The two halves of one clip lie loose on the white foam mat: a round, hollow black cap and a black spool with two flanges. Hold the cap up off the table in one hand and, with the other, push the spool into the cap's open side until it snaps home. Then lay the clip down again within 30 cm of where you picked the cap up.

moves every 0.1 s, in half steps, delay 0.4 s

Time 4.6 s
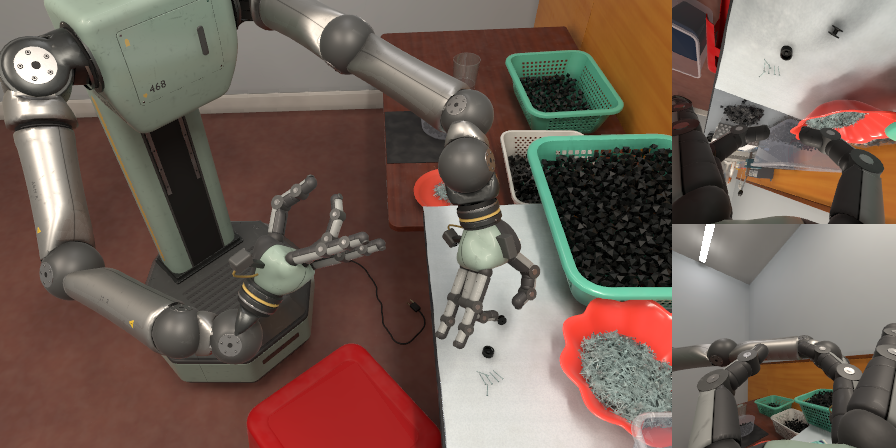C546 R488622384556436552568500427035t500472645i523603629m500525647r477603629e378669396 L552669365526582448587503548030t500525629i523400631m500477630r477400631e497612470

hold
hold
hold
R499498504
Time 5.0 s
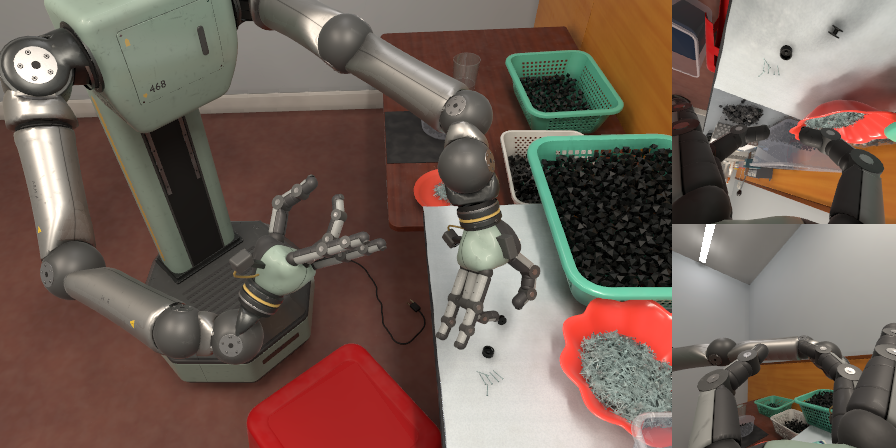C546 R488623384556436552568500427035t500472645i523603629m500525647r477603629e378669396 L553669365526581448587503548030t500525629i523400631m500477630r477400631e497612470

R497496505
hold
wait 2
R501502504 L495502507
R501512504e504512499 L495514507e500518500
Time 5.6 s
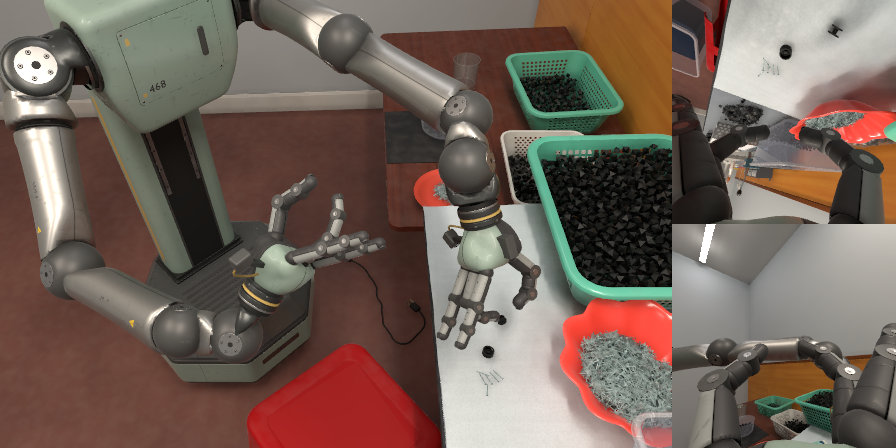C546 R487622384556436552568500427035t500472645i523603629m500525647r477603629e378669396 L553669365526581448587503548030t500525629i523400631m500477630r477400631e497612470

R499528504e504530499 L497528507e500534500
R498542502e504540499 L497544507e500546500
R500550502e504540499 L497550507e500550500
R500548502e504540499 L495548507e500550500
R498542502e504540499 L495542507e500546500
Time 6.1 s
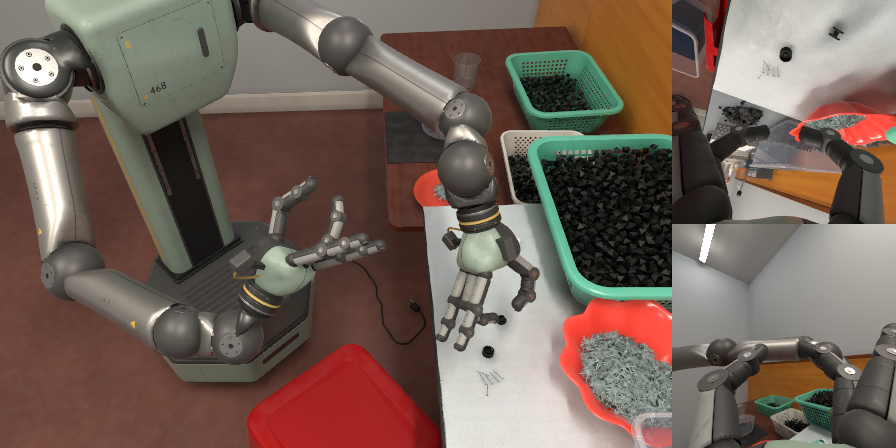C546 R487626385556436552568500427035t500472645i523603629m500525647r477603629e377673396 L553673365526581448587503548030t500525629i523400631m500477630r477400631e497615470

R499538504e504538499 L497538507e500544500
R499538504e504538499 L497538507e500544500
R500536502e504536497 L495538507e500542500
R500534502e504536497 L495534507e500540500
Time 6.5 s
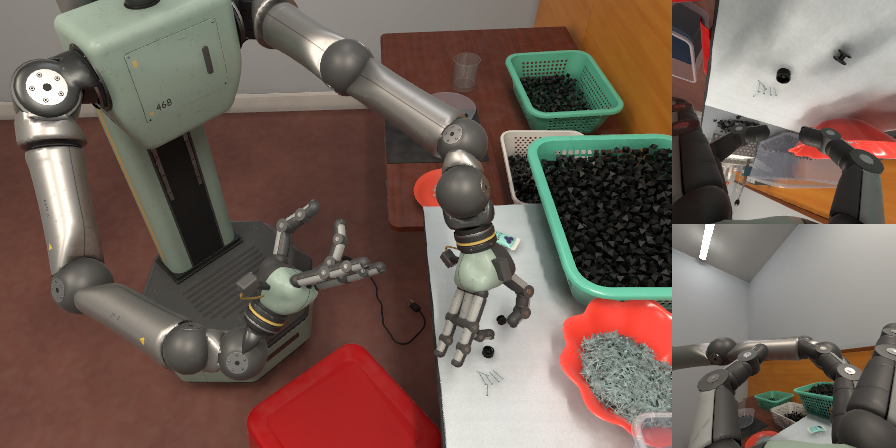C546 R488636384556436552568500426035t500472645i523603629m500525647r477603629e377680396 L553683365526581448587503548030t500525629i523400631m500477630r477400631e497623470

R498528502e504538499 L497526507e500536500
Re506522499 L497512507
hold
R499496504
